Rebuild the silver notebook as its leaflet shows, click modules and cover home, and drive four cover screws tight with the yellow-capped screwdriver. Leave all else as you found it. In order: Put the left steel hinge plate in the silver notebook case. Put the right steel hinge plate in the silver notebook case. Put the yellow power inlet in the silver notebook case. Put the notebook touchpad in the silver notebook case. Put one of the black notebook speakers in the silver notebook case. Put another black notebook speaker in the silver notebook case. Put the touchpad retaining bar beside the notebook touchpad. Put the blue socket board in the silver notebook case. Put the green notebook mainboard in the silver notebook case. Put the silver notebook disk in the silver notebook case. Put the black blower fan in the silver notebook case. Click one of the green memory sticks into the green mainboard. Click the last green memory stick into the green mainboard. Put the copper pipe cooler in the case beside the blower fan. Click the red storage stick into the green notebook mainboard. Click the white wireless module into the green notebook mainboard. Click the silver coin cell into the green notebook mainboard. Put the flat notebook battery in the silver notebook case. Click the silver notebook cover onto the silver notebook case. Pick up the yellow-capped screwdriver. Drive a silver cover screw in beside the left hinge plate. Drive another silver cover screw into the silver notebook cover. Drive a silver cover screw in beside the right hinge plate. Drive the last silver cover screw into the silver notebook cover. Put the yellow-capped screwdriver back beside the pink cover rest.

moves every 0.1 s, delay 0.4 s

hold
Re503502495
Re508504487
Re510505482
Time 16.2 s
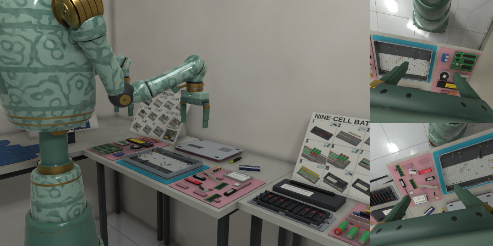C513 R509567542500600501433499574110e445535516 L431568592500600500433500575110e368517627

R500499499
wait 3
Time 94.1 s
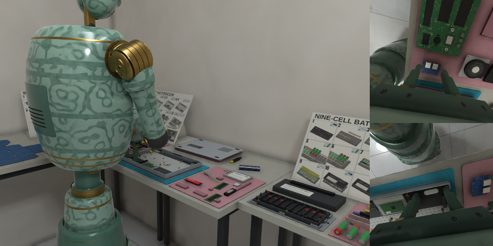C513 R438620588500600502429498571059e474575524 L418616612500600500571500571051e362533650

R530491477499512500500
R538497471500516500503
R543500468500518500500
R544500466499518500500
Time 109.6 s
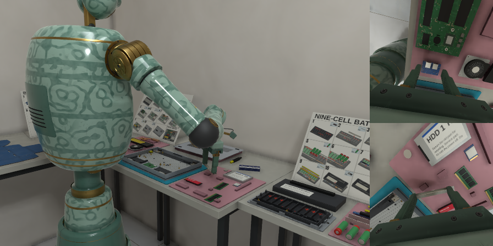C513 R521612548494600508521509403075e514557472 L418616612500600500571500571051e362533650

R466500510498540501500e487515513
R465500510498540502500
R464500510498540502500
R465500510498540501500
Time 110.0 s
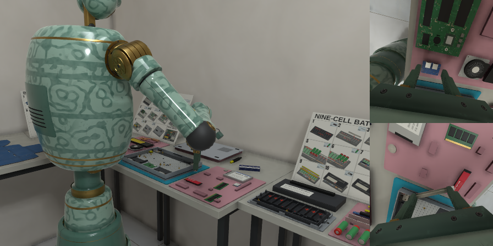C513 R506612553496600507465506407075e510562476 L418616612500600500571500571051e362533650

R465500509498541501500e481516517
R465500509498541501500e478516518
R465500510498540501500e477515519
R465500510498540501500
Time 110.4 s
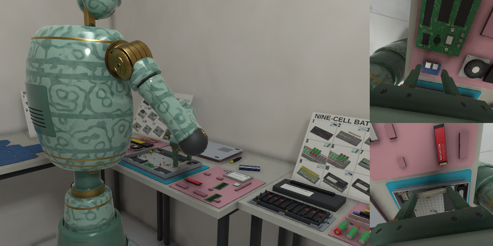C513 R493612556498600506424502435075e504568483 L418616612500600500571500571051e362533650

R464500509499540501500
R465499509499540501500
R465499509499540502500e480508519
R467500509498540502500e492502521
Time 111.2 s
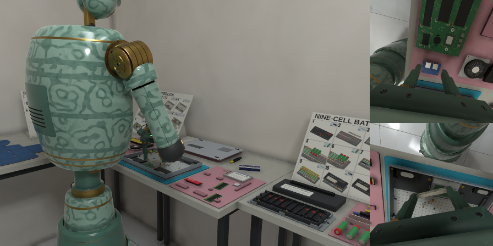C513 R462612565499600501415499552075e487578499 L418616612500600500571500571051e362533650

R498503500
hold
hold
hold
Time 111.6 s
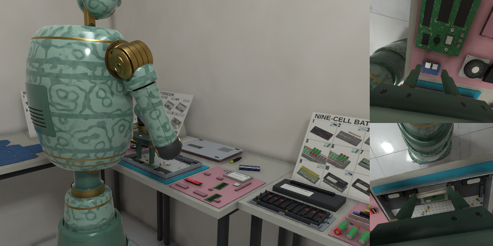C513 R456615567498600500430498571075e485578502 L418616612500600500571500571051e362533650

hold
R500499499500501499500
hold
R500500500500500500500
hold
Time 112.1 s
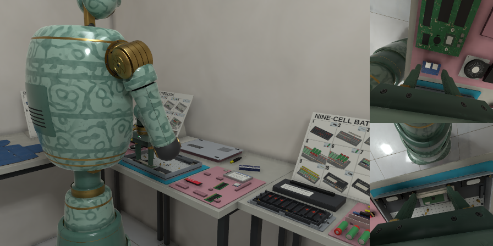C513 R456615567498600500430498571075e485578502 L418616612500600500571500571051e362533650

R501504499500501500500
R501508498500501499500
R501509499
R500507500
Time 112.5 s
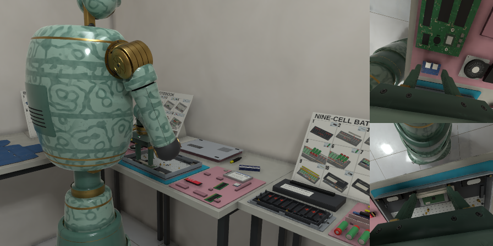C513 R456616567498600500430499572075e485578502 L418616612500600500571500571051e362533650

R500506500
R500505499
hold
hold
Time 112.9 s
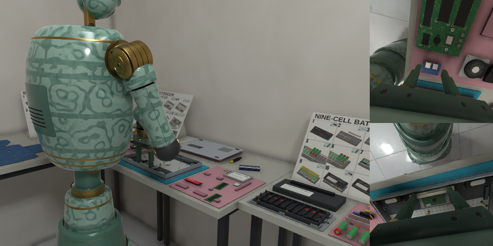C513 R456619567499600500431499572075e485579501 L418616612500600500571500571051e362533650

hold
R500501499500501500510
R500501499500501500504
R500500499500500500495
hold
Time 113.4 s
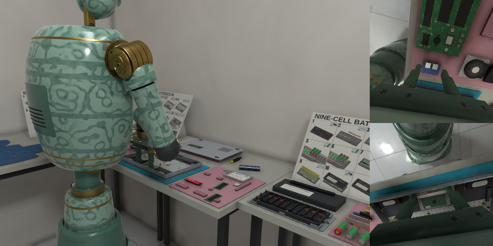C513 R456620567499600500431499572075e485579501 L418616612500600500571500571051e362533650

hold
hold
hold
hold
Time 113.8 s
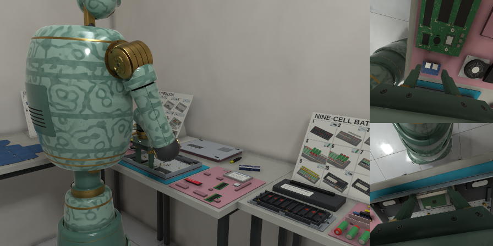C513 R456620567499600500431499572077e485579501 L418616612500600500571500571051e362533650

R500490500500500500503 L500507500500500500489
R502481500500500500503 L499514500
R511478498500495500500 L499515500
R522483496500489500500 L499511500
R536491495500483500500 L500506500
R546497493499478500500e526490485 L500502500500500500460
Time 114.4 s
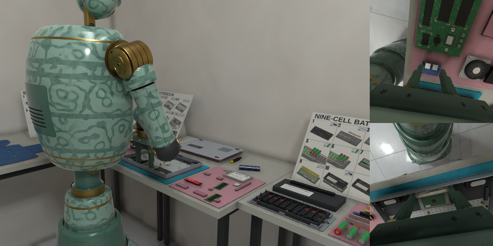C513 R457616567499600500431499572080e485578502 L418619612500600500571500571040e363534649

R551499491499475500500e525489481
R554500491500474500503e524487480
R555500491500474499500e523486481
R555500491500474499500e521486483
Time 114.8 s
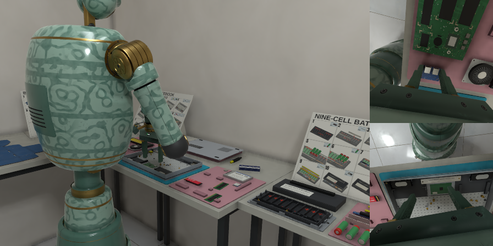C513 R473612564499600500413499550080e494575498 L418622612500600500571500571033e363536649

R554499491500474499500e518487485
R555499491500473500500e516487486
R554499490499473500500
R554500491500473499503
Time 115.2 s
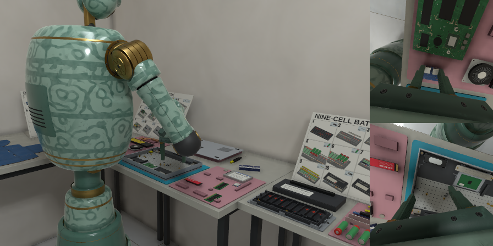C513 R493612561499600500402499519083e504569490 L418622612500600500571500571033e363536649

R554500491500474499500
R554499491500474499500
R554499491500474500500e510490500
R551500491500474500500e508492503
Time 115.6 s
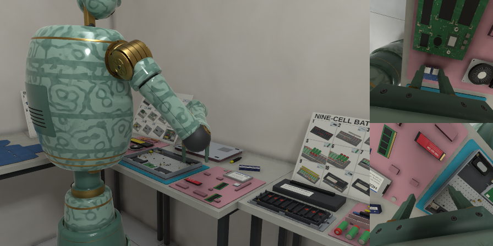C513 R516612557499600500402499480086e511563485 L418622612500600500571500571033e363536649

R545501492500476499500e507493505
R535503494500481499500e505495505
R522509497500489499500
R510514498500496499500
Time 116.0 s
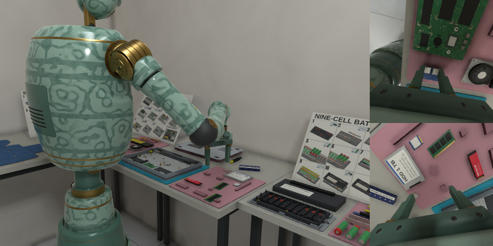C513 R539612553499600500416499445086e515559485 L418622612500600500571500571033e363536649

R502510499500499499500
hold
R499500500
hold
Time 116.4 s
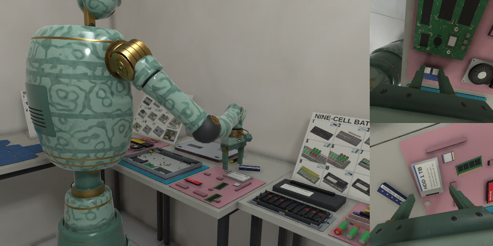C513 R550616551499600500428499431086e516558487 L418622612500600500571500571033e363536649

L500498499
L500489499
L503480499
L518479498
L536483497
